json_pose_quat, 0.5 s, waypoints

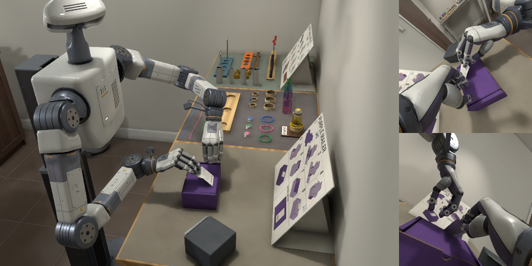R 421 -10 949, 88 6 -47, 47 3 88, 0, tips 15 41 123, 21 50 126, 4 52 125, -12 45 120, -27 49 109. L 451 70 939, 0 -2 -100, -7 100 -2, 18, tips 15 -30 124, 21 -63 125, 4 -63 126, -12 -64 122, -27 -66 110. Base. Camera 675 -1060 1765, -19 83 -53, 98 20 -3
{"right": {"position": [0.421, -0.010, 0.949], "rotation": [0.351, 0.587, 0.626, 0.374], "gripper": 0.000, "thumb": [0.015, 0.041, 0.123], "index": [0.021, 0.050, 0.126], "middle": [0.004, 0.052, 0.125], "ring": [-0.012, 0.045, 0.120], "little": [-0.027, 0.049, 0.109]}, "left": {"position": [0.451, 0.070, 0.939], "rotation": [0.001, 0.035, -0.999, 0.012], "gripper": 0.018, "thumb": [0.015, -0.030, 0.124], "index": [0.021, -0.063, 0.125], "middle": [0.004, -0.063, 0.126], "ring": [-0.012, -0.064, 0.122], "little": [-0.027, -0.066, 0.110]}, "base": [0.000, 0.000, 0.000]}

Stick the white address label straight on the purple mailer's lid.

{"right": {"position": [0.418, -0.010, 0.930], "thumb": [0.017, 0.058, 0.116], "index": [0.020, 0.037, 0.120], "middle": [0.005, 0.047, 0.123]}, "left": {"rotation": [0.002, 0.035, -0.999, 0.012], "index": [0.021, -0.064, 0.125], "middle": [0.004, -0.063, 0.125], "little": [-0.028, -0.066, 0.110]}, "base": [0.000, 0.000, -0.001]}
